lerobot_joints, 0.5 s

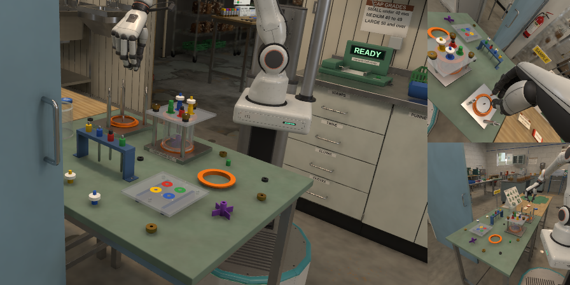R joints 82 13 102 15 71 -110, 234 -498 252, -11 1 -99, 98 -15 -11, 9, tips 21 51 177, 34 82 178, 9 82 178, -14 57 94, -31 56 84. Torso joints 540. Base. Camera 1745 91 611, -92 -16 -37, -21 97 11
{"j1.pos": 82.2, "j2.pos": 12.9, "j3.pos": 102.3, "j4.pos": 15.0, "j5.pos": 70.5, "j6.pos": -109.8, "grip.pos": 7, "thumb_x.pos": 21.2, "thumb_y.pos": 51.0, "thumb_z.pos": 176.5, "index_x.pos": 33.8, "index_y.pos": 81.8, "index_z.pos": 177.5, "middle_x.pos": 9.1, "middle_y.pos": 81.6, "middle_z.pos": 177.8, "ring_x.pos": -14.1, "ring_y.pos": 57.2, "ring_z.pos": 93.7, "little_x.pos": -30.9, "little_y.pos": 56.4, "little_z.pos": 83.5, "t1.pos": 539.6, "forward.pos": 0.0, "left.pos": 0.0, "turn_left.pos": 0.0}

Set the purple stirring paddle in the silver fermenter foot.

{"j1.pos": 68.2, "j2.pos": 1.0, "j3.pos": 118.5, "j4.pos": 21.4, "j5.pos": 50.3, "j6.pos": -84.4, "grip.pos": 7, "thumb_x.pos": 21.3, "thumb_y.pos": 50.9, "thumb_z.pos": 176.6, "index_x.pos": 33.8, "index_y.pos": 81.7, "index_z.pos": 178.5, "middle_x.pos": 9.1, "middle_y.pos": 81.5, "middle_z.pos": 178.0, "ring_x.pos": -14.1, "ring_y.pos": 56.9, "ring_z.pos": 94.1, "little_x.pos": -29.9, "little_y.pos": 55.4, "little_z.pos": 84.4, "t1.pos": 539.6, "forward.pos": -0.2, "left.pos": 0.0, "turn_left.pos": 0.0}
